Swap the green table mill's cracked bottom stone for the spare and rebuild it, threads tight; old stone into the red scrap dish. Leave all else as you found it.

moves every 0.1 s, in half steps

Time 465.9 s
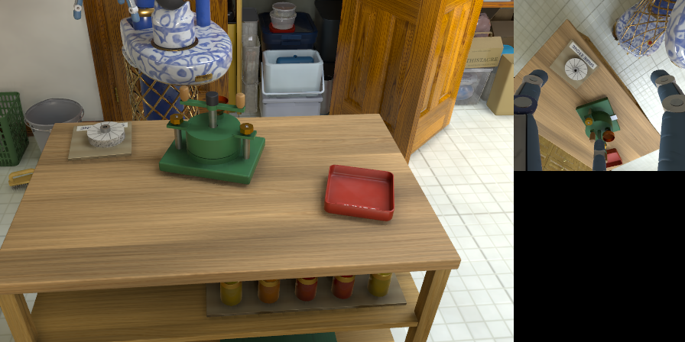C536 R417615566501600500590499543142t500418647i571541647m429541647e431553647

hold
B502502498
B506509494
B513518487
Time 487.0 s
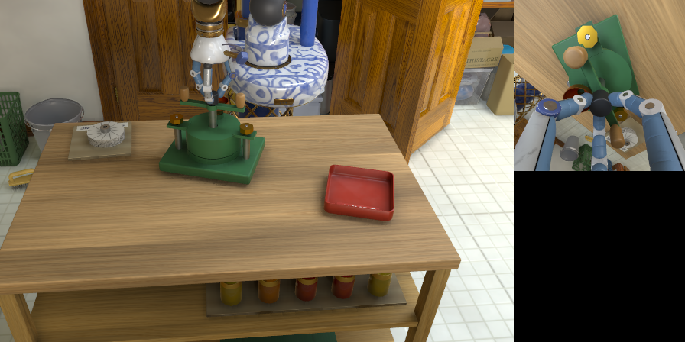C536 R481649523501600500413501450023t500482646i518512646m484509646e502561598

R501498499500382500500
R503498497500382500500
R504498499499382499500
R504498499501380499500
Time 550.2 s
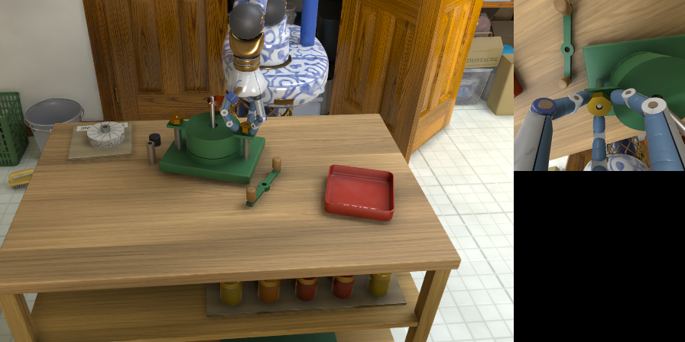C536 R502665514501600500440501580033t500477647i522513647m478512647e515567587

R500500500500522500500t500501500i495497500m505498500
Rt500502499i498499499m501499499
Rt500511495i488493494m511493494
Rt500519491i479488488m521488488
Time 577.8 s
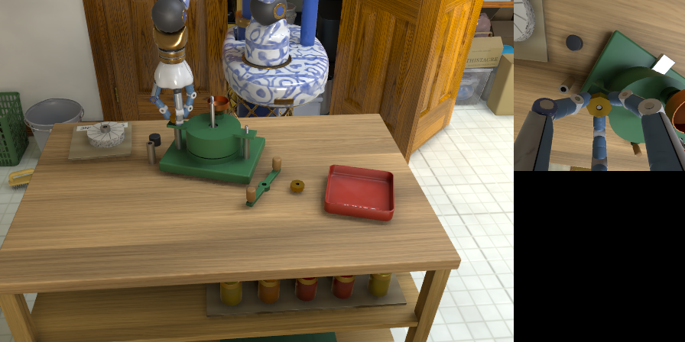C536 R459665524500600500599500488026t500479646i518511646m482511646e475572598

R499500501501382499500
R499500501501394499500t500507497i492494496m509494496e470516511
R499500501500414500500t500500501i499500500m500500501
R497500500500444500500t500499500i501500500m499501500
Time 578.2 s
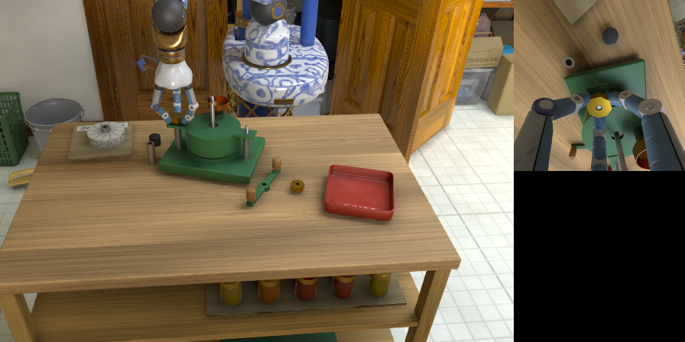C536 R459665524501600500580499560028t500478646i519512647m481511647e469574600

Rt500498500i502500500m499501500
R500502500500494500500t500498499i502500499m499501499
R500500500500500500500t500497499i503501499m499501499
Rt500494500i506503500m494503499
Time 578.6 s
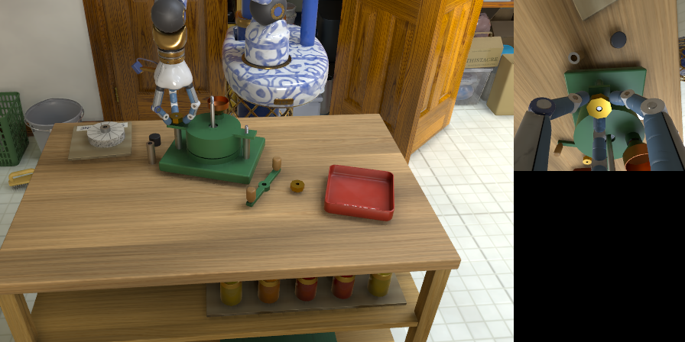C536 R459665524501600500573499569033t500476646i521512646m479513647e468575601

Rm495503500
R501500499500516500500m496502500
R501500499500548500500
R500500500500578500500
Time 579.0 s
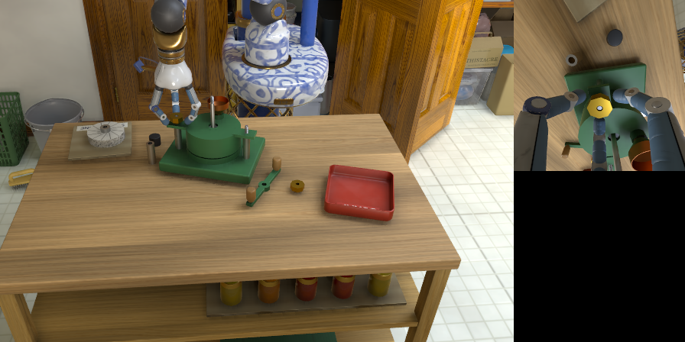C536 R459665524501600500583499556043t500471646i526515646m474515647e469574600

R501498501499602501500
R501498501499612501500
R500498500500618500500
R500500500500618500500
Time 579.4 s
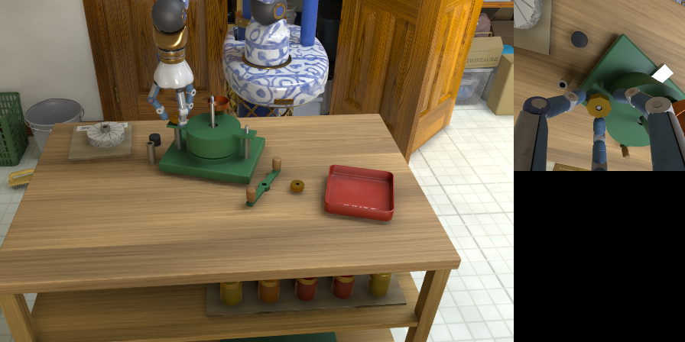C536 R459665524501600500598499480044t500470646i526515646m474515647e475571598

R500500500500618500500
R500498500500618500500e522494491
R500498500500616500500
R500500500500618500500
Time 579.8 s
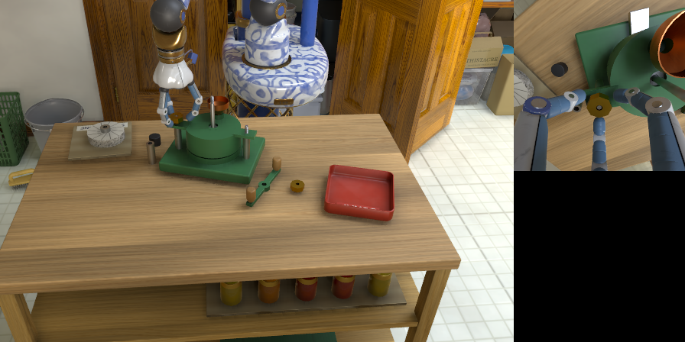C536 R459665524501600500548500412044t500470646i526515646m474515647e480570596

R500500500501618501500
R500498500500618503500
R500498500499618501500
R501500501500618500500
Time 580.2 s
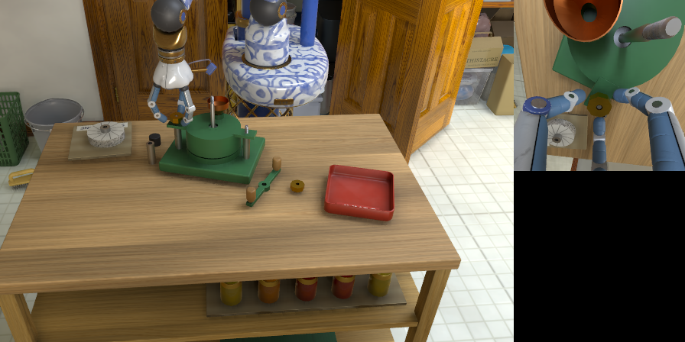C536 R459665524500600500464500407044t500470646i526515646m474515647e486569594

R500500500500618500500
R500500500500618500500e517498492
R500498500499616501500
R499498501500618500500
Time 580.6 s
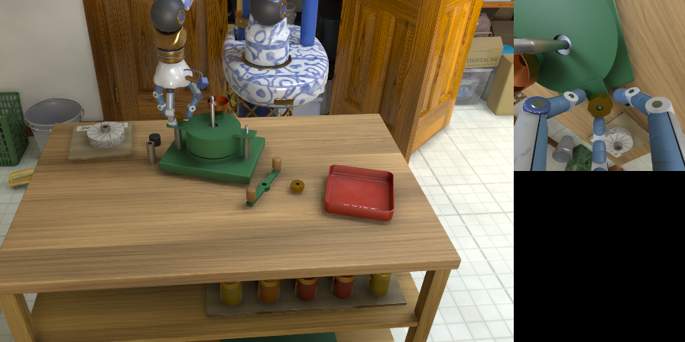C536 R459665524501600500405501468044t500470646i526515646m474515647e491568592

R500500500500618500500
R500500500500618500500
R500500500501618501500
R500500500501618501500t500504500i496498500m504498500
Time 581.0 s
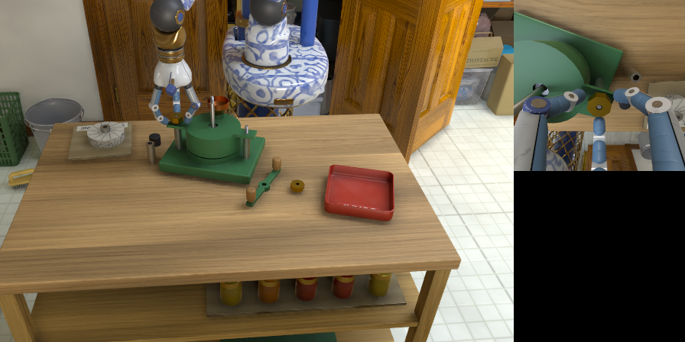C536 R459665524501600501415500552044t500470646i526515646m474515647e496569589

R501500499500618500500
R501498501500610500500i496498500m504498500
R501500501500588500500t500504500i496497500m504498500
R500500500501558501500t500504500i496497500m504498500e506500497
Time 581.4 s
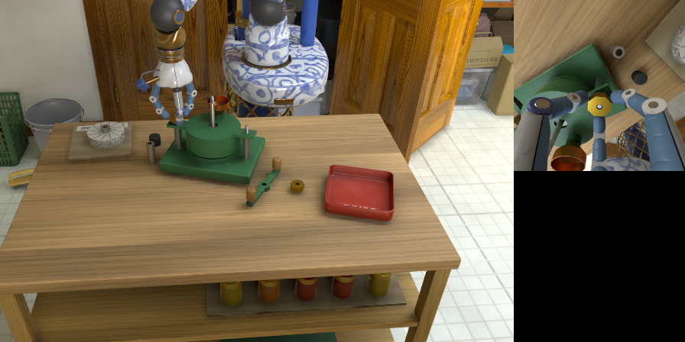C536 R459665524501600500475500597035t500475646i522513646m478513647e500569586

R500500500501528501500i496497500m504498500
Ri500501500m504497500
Rt500499500i501501500m502499500
Rt500505498i492496497m506497497
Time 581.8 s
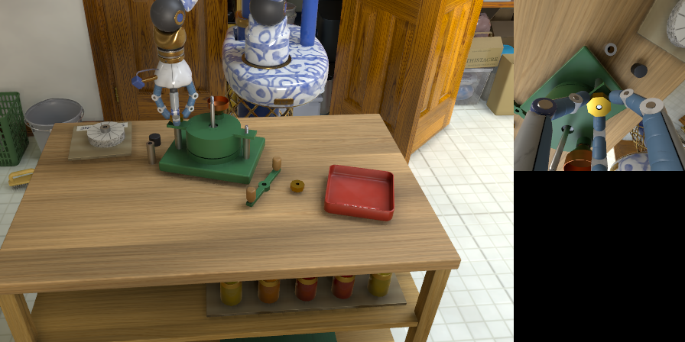C536 R459665524500600501488499599031t500476647i521512647m481511647e500569586

R500500500500484500500t500509497i488493495m509494495
R500500500500452500500t500508497i490494496m508495496
R500498500499420499500t500508497i489494495m509494495
R500498500499398499500t500509496i487493494m511493494
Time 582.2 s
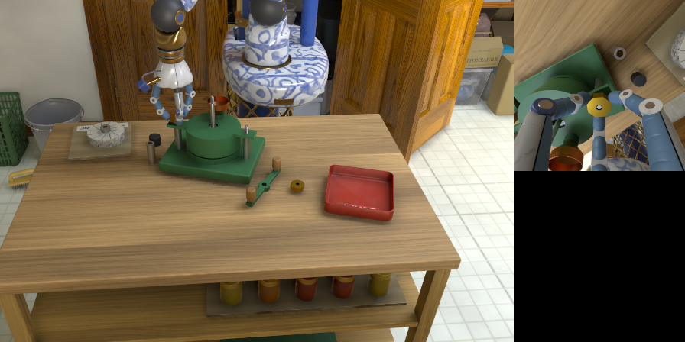C536 R459665524501600501457500590028t500478646i520511647m482511646e498569587

R500498500500386500500t500511496i486491493m513492494
R500498500500384500500t500512495i485490492m515492492
R500498500500382500500t500513494i483489491m516491491
R500498500500382500500m516490491
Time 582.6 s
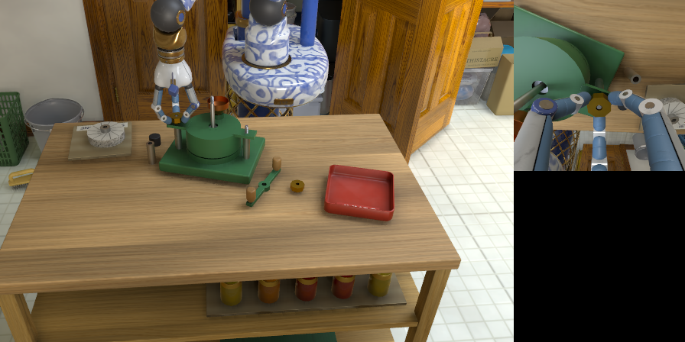C536 R459665524500600500404500527027t500478646i519511646m482511646e494568590

R501498501500382500500
R501498501500382497500
R500498500501382499500
R500498500500382500500e472502514
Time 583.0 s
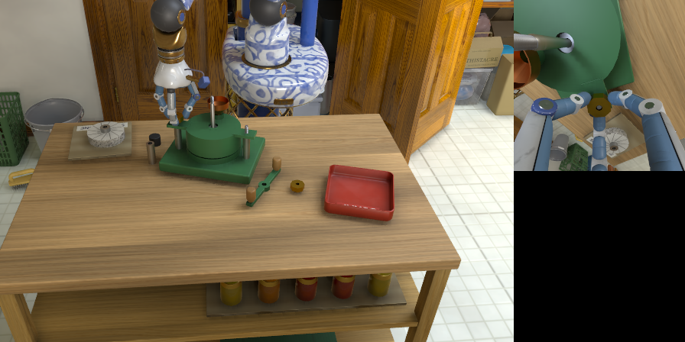C536 R459665524500600500417501444027t500478646i519511646m482510646e490568592

R501498501500382500500
R500498500501382499500
R500500500501382499500
R499500501501382499500
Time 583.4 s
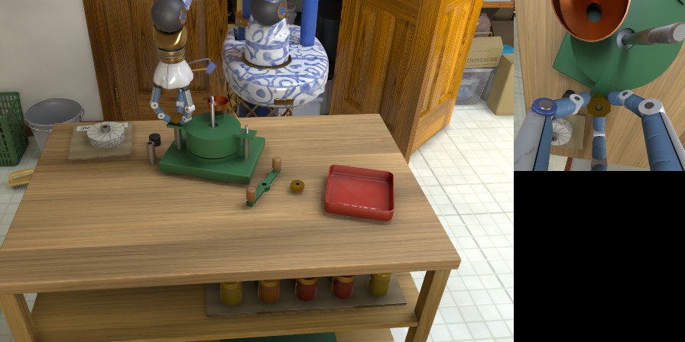C536 R459665524500600500490500401027t500478646i519511646m482510646e484569594

R499500501500382500500
R499500501500384500500
R499500501501382499500e470508514
R499500501501382499500
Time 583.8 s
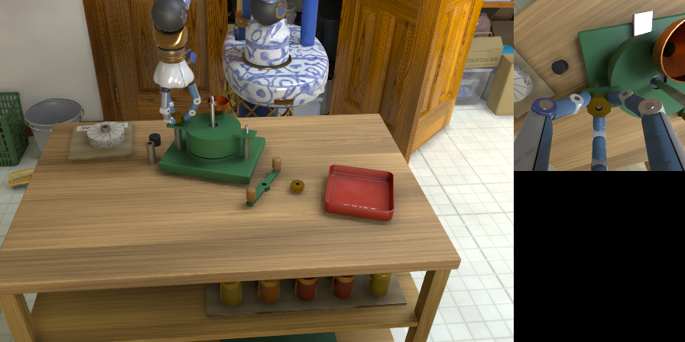C536 R459665524500600500570500428027t500478646i519511646m482510646e479570597

R499500501501382499500
R500500500500382500500
R500500500500382500500
R500500500500382500500
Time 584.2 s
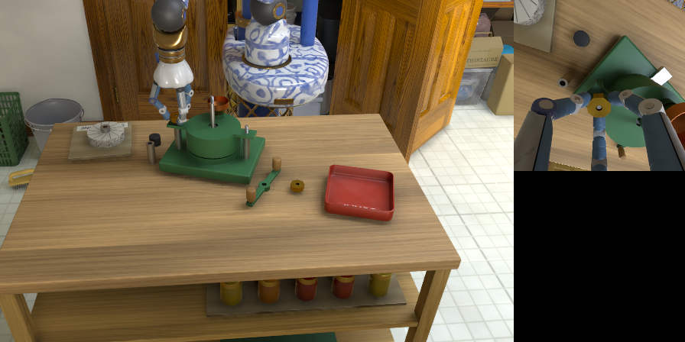C536 R459665524501600500600499507027t500478646i519511646m482510646e473572599

R499500499501392499500t500507497i491494496m509494496e470516511
R499500499501412499500t500501500i499499500m501499500
R499500499500440500500t500499500i501500500m499500500
Rt500498500i501500500m499501500
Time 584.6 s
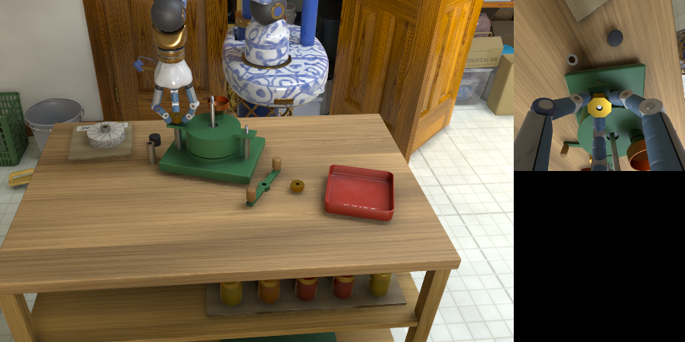C536 R459665524501600500575499566029t500478646i520512647m480511646e468575601

R500502500500494500500t500498500i502501500m499501500
Rt500497500m498501500
Rt500495500i506503499m495503499
Ri505503500m495503500
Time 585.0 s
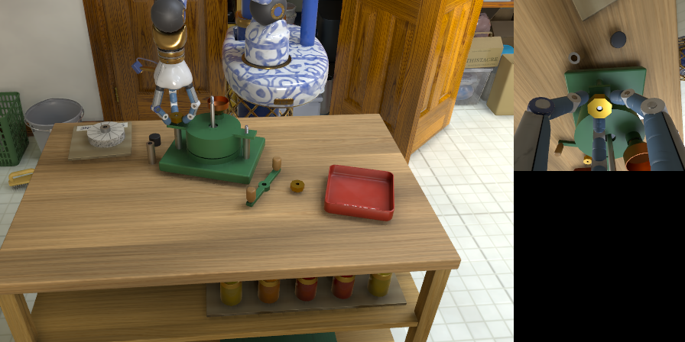C536 R459665524501600500573499568035t500474646i522513647m478512646e468575601

R500498500500516500500t500496500
R500498500500546500500
R501498501499578501500
R501500501499602501500
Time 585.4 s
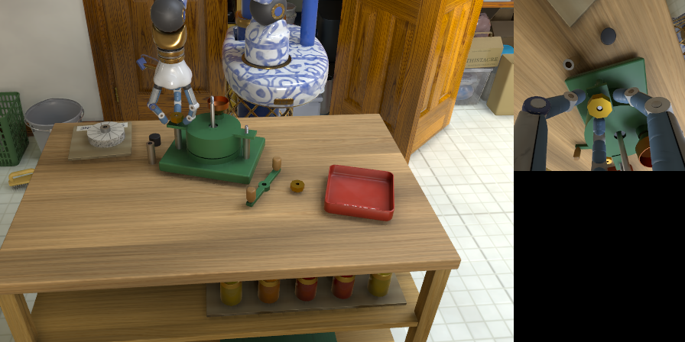C536 R459665524501600500591499542043t500470646i526515647m474515646e471573600

R500500500500614500500t500500501
R500500500500618500500
R500498500500618500500
R500498500500616500500
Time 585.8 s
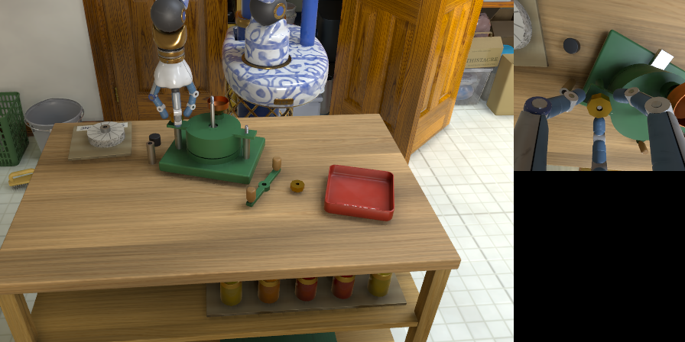C536 R459665524501600500591499459044t500470647i526515647m474515646e477571598

R500498500499618501500e522494491
R500500500499618501500
R501500501500618500500
R501498499500618500500
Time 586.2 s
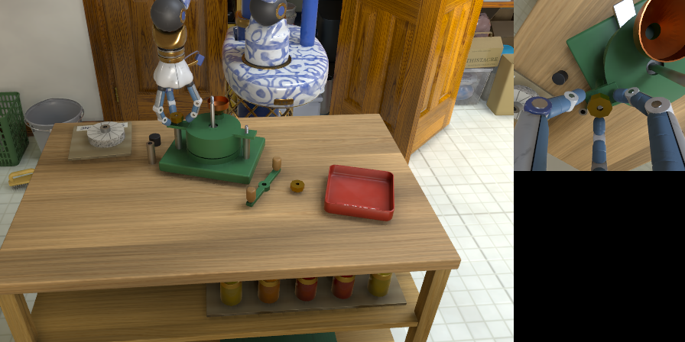C536 R459665524501600500527500404044t500470647i526515647m474515646e482569596

R501498499500618500500
R500500500500618500500
R500500500500616500500
R500500500500616500500
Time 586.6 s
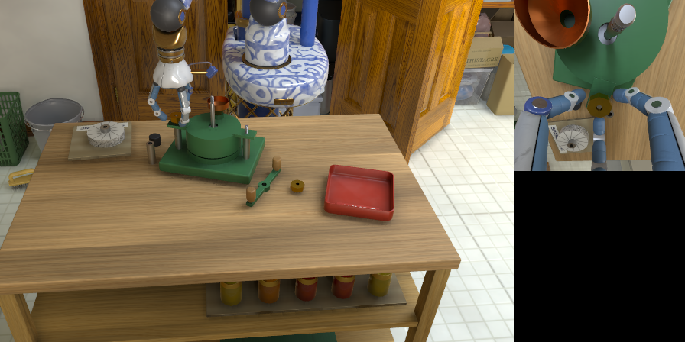C536 R459665524501600500445501417044t500470647i526515647m474515646e487569593

R500498500500618500500
R500498500501618501500
R500498500501620501500
R500500500499620501500e517498492
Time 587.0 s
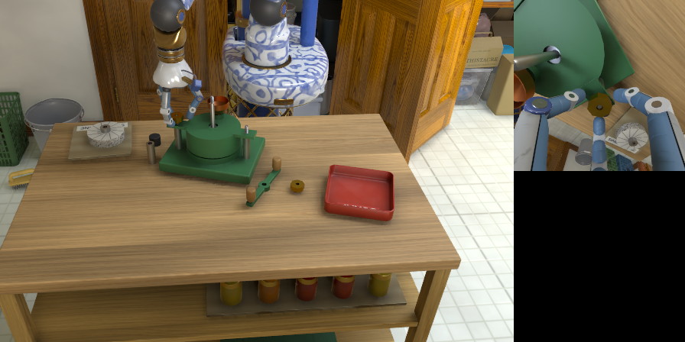C536 R459665524501600501401501490044t500470647i526515647m474515646e492568590

R500500500499616501500
R500500500500618500500
R500500500500618500500t500506500i495497500m504498500
R500500500501616501500
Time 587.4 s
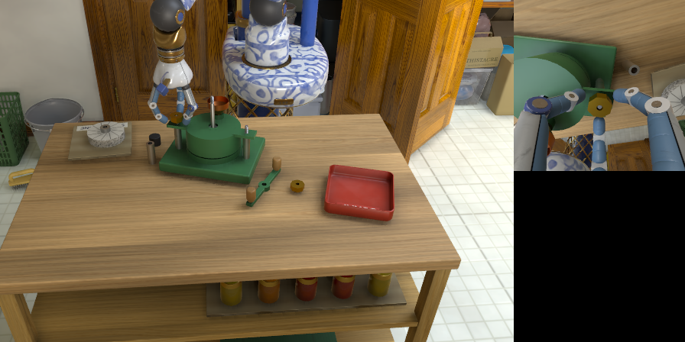C536 R459665524501600500428501569042t500471647i525515647m475514646e497569588

R501500501501608501500t500506500m504498500
R500500500500588500500t500506500i495497500m504498500
R500500500500558500500t500506500i495497500m504498500
R500498500500528500500t500501500i495497500m504498500
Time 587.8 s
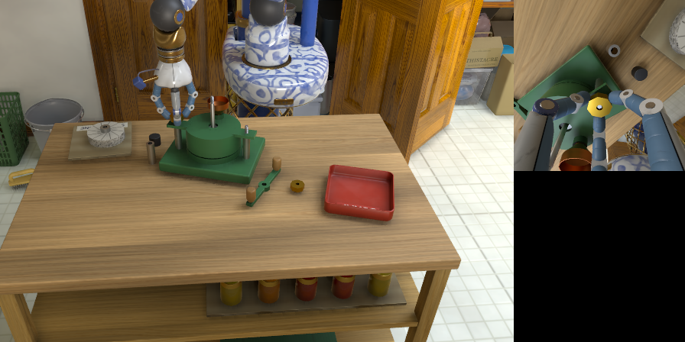C536 R459665524501600500484500599030t500478648i520511647m479512647e500569586

Ri499500499m504498500
R500500503t500506497i493496497m504497498
Rt500516494i483491492m514492493
Rt500519491i478488488m518490489
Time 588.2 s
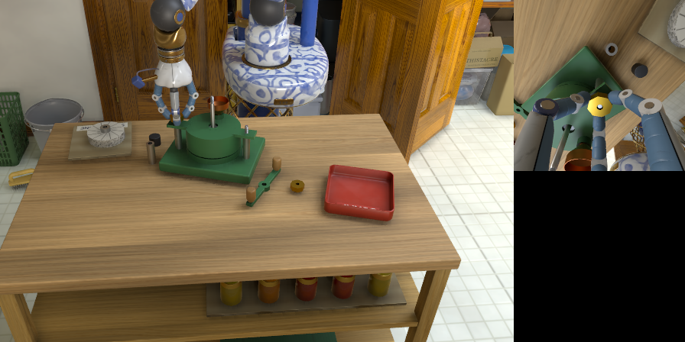C536 R459665524501600500488500599027t500479647i519511647m481510646e501569586

Rt500518492m518490490
R499498501500496500500t500520490i476486486m521488488
R499498501500470500500t500522489i474484483m523487486
R499498501500436500500t500523488i473483482m525487485
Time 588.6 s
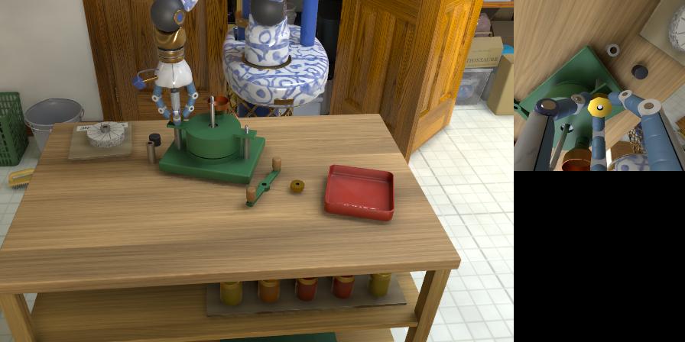C536 R459665524501600500479500598026t500480647i518511647m481509646e500569586

R500498503500408500500t500521490i476484485m523489487
R499498501500390500500t500523489i474483483m526488485
R499498501500382500500t500523488e471496516
R499498501500380500500
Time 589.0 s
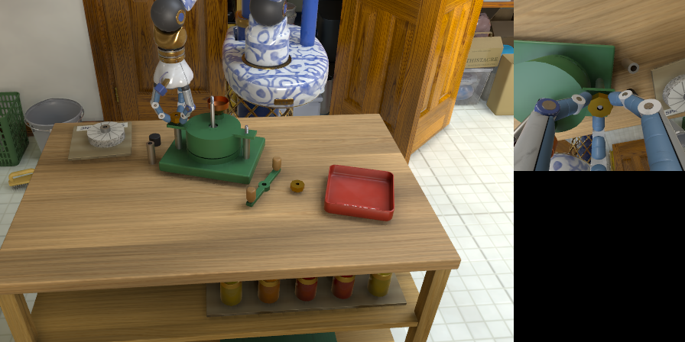C536 R459665524501600500417500556025t500480647i518511647m481509646e496568589

R499498501500382500500i474482483m526488485
R500498500500382500500
R497498500500382500500
R499498499500382500500
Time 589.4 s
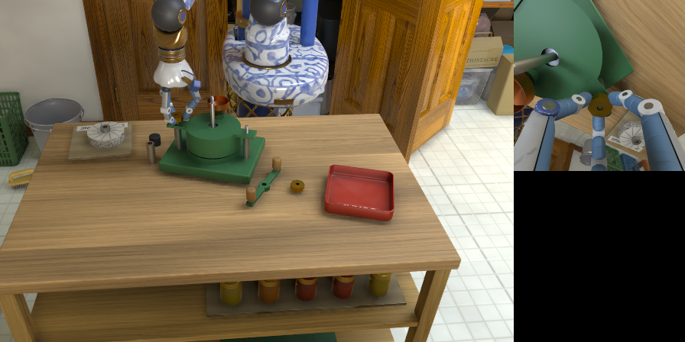C536 R459665524500600500404500473025t500480647i518511647m481509646e491568592

R499498499501382499500
R499498499501382499500
R499498499500382500500
R499498499499382499500e471504516
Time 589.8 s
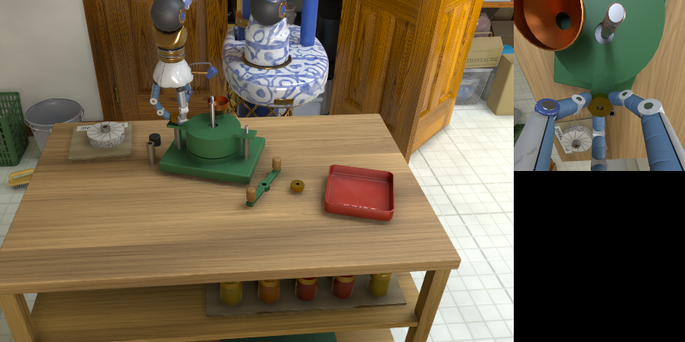C536 R459665524500600500459501409025t500480647i519511647m482510646e487568594

R500500497501382499500m526489485
R501500499500382500500
R501500499500382500500
R501500499501382499500
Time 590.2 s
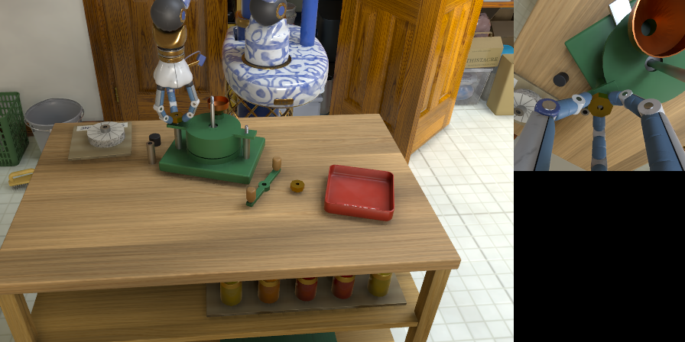C536 R459665524500600500543500410025t500480647i519511647m482510646e481569596

R501500499501380499500
R503500500500382500500e470508514
R503500500500382500500
R501500501501382499500
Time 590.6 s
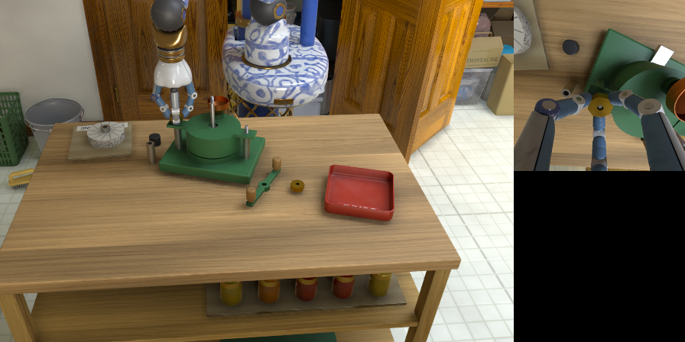C536 R459665524500600500597500475025t500480647i519511647m482510646e475571598

R501500501501382499500i474481483m526489485
R501500501501384499500
R501500501500400500500
R501500501500426500500
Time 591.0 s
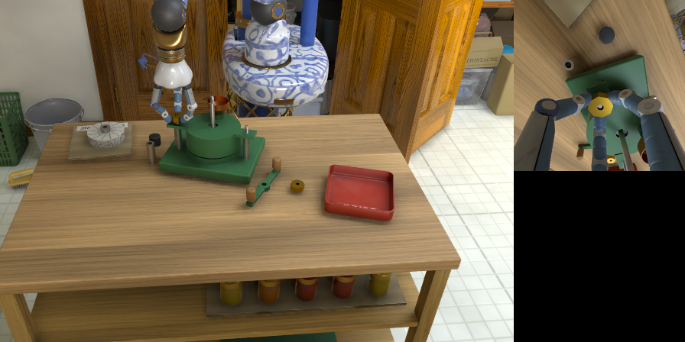C536 R459665524500600500584500554025t500480647i520510647m483511646e470574600

R500496503500458500500
R500494503
R500494503i472483481m524488485
hold
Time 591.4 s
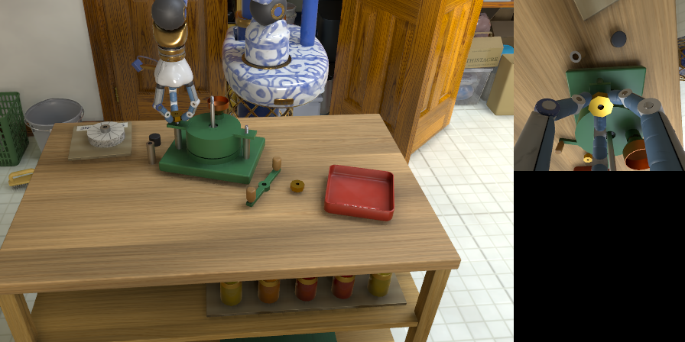C536 R459664524500600500573500569025t500480647i520510647m483511646e469574601

hold
R499494501
R499488501
R500476500
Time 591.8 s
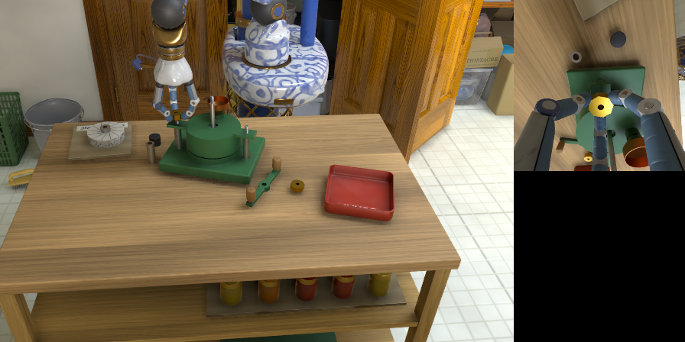C536 R459663524500600500573500569025t500480647i520510647m483511646e469574601

R496466501t500517493i479487488m517491491
R472468496500514500500t500516493m516492492
R444482489500532500500i478487487
R417516481500556500500t501517492i477486486m517491490
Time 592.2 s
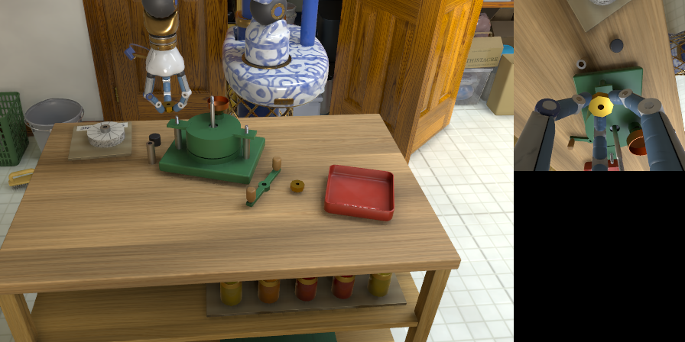C536 R453657523500600500580500560026t500480647i520510647m483511646e469574601

R402548479500574500500t501519490i474485484m520489488
R408580479500582500500t501521489i472483482m522487486
R423602484499582501500t501522489i471483481m523487486
R452610489500572503500t501522489e474562469
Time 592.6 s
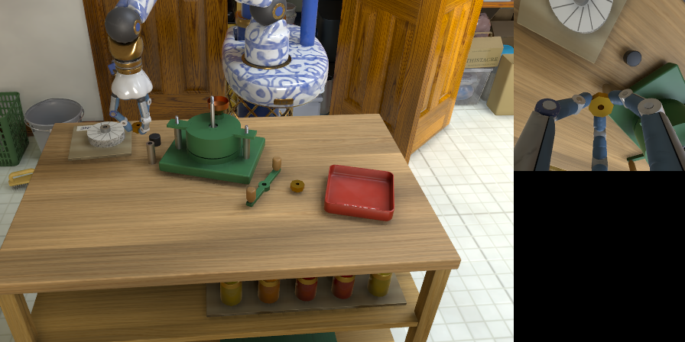C536 R434672518502600501600498507025t500480647i520511647m483511646e462588591

R476604495500558503500t501522489
R490582498499534501500
R497552500
R501530501
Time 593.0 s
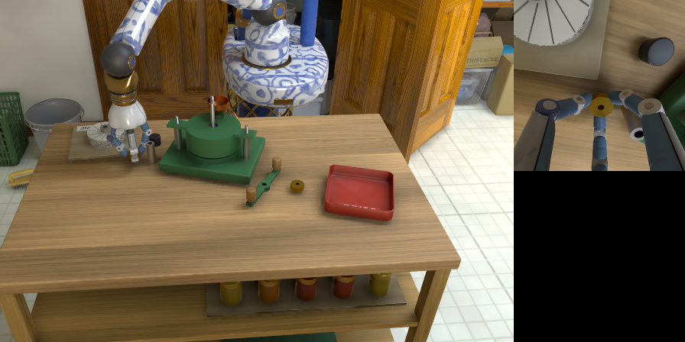C536 R431690518501600500598499480025t500481647i520511647m483511646e459596587

R501516499t501519491i475484484m521489488
Rt501515493i479486487m516492491
Rt501516493i478486487m518491491
Rt501519491i474484484m520489489
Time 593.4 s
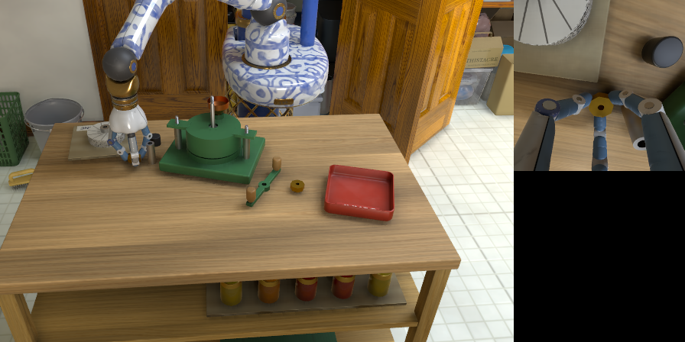C536 R431692518501600500598499480026t500480647i520511647m483511646e459597587

R501502501t501521490i472483482m522487487
Rt501522489i471482480m524487485
Rt501522489
Rt501517492i477486487m518490490
R500502500t500506498i492495497m507496498
R500502500500498500500t500499500i501500500m499500500
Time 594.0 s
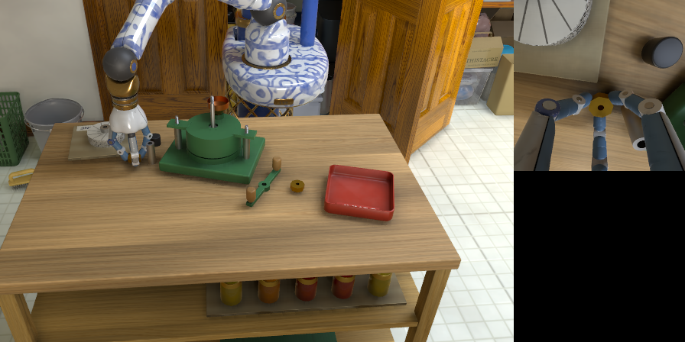C536 R431692518501600500598499480026t500480647i520511647m482511646e459597587

Rt500499500i501500500m499501500
R500504500500496500500t500498500i501501500m499501500
R500502500t500498500i501501500m498501500
R500500500500498500500t500493500i504503500m495503500
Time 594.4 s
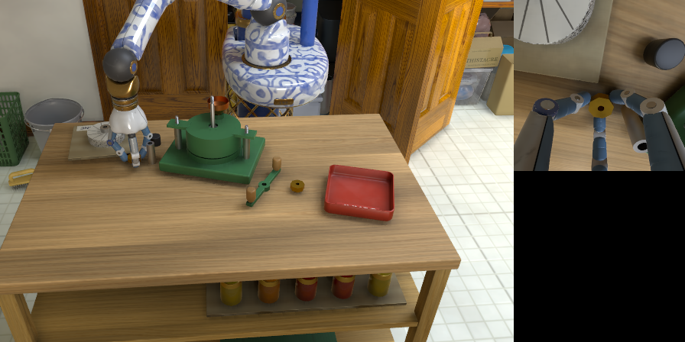C536 R431692518501600500598499482031t500477647i522512647m480512646e459597587

R500498500500498500500t500491499i507504499m492505500
R500494500i505503499m494503500
R500478500500498500500t500497500i502501500
R503456500500502500500t500498500i501501500m498501500
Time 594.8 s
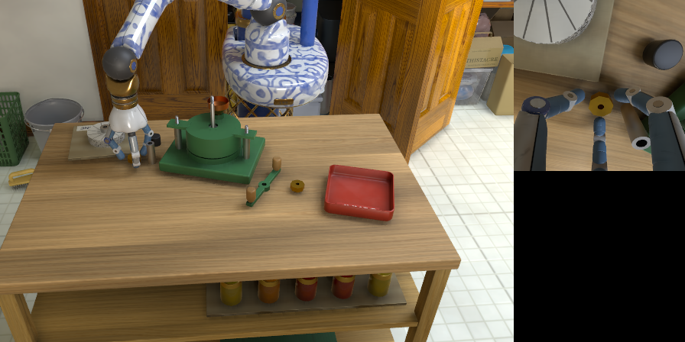C536 R431690518501600500599499484046t500469646i527515647m474516646e459596588

R503422500500518500500t500493500i506504500m494504500
R504396502500538500500t500487500i511506500m489506500
R510376502500560500500t500484500i514508500m485508500
R517372501500578500500t500483500i516509500m484509500
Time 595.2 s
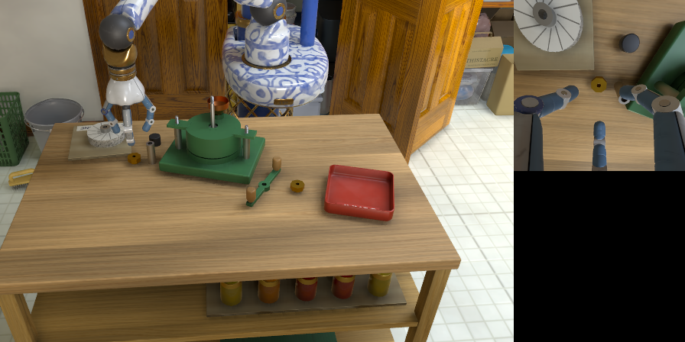C536 R432670518500600500591500459068t500457647i536521647m464521646e464587590

R523370501500588500500t500482500i516510500m483509500
R528374501500588500500t500482500i517510500m484510500
R538374503501590499500t500482500i516510500m484510500
R547378504501590499500t500482500i516509500m484510500
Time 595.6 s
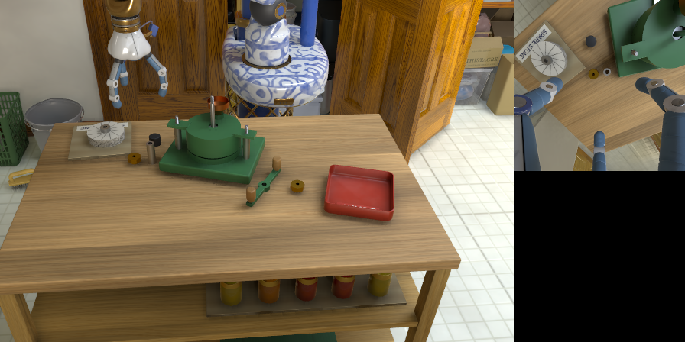C536 R438642518500600500547500412113t500435647i556532647m444532647e474577592

R558382504500588500500t500486500i515509499m485509499
R568390506500588500500t500489499
R583402508501588499500t500494500m495502500
R594420509501588499500
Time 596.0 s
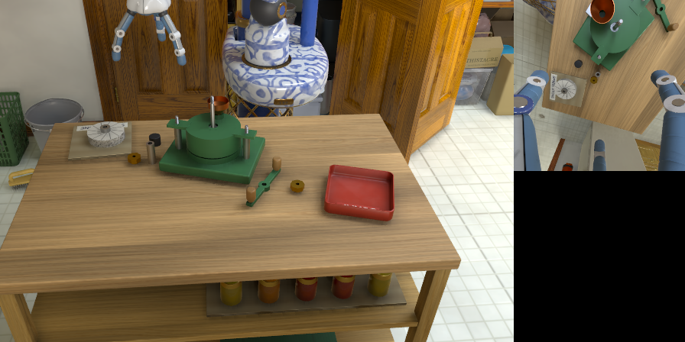C536 R452619520500600500483500401142t500418646i571541646m429541646e485569593

R603458509500584500500e553460528
R607498510500582500500
R593548507500584500500
R572588505499584499500
